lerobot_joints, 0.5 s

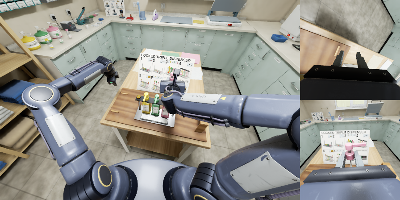R joints -48 14 -15 124 -113 50 119, 511 -111 300, 94 -15 -29, -14 -99 4, 27. L joints 26 50 50 69 -70 63 -52, 673 270 144, 42 5 -91, 89 17 42, 40. Torso joints 524. Base. Camera 50 2 674, 64 1 -77, 1 -100 0
{"right_j1.pos": -48.3, "right_j2.pos": 14.0, "right_j3.pos": -14.8, "right_j4.pos": 123.7, "right_j5.pos": -112.6, "right_j6.pos": 50.4, "right_j7.pos": 119.0, "right_grip.pos": 24, "left_j1.pos": 26.4, "left_j2.pos": 50.2, "left_j3.pos": 49.8, "left_j4.pos": 68.6, "left_j5.pos": -69.6, "left_j6.pos": 63.0, "left_j7.pos": -52.1, "left_grip.pos": 36, "t1.pos": 524.0, "forward.pos": 0.0, "left.pos": 0.0, "turn_left.pos": 0.0}

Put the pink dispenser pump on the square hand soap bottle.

{"right_j1.pos": -54.4, "right_j2.pos": 18.6, "right_j3.pos": -11.1, "right_j4.pos": 133.6, "right_j5.pos": -118.2, "right_j6.pos": 72.5, "right_j7.pos": 137.1, "right_grip.pos": 0, "left_j1.pos": 26.4, "left_j2.pos": 50.2, "left_j3.pos": 49.7, "left_j4.pos": 68.6, "left_j5.pos": -69.6, "left_j6.pos": 63.0, "left_j7.pos": -52.0, "left_grip.pos": 36, "t1.pos": 524.1, "forward.pos": -0.2, "left.pos": 0.0, "turn_left.pos": 0.0}
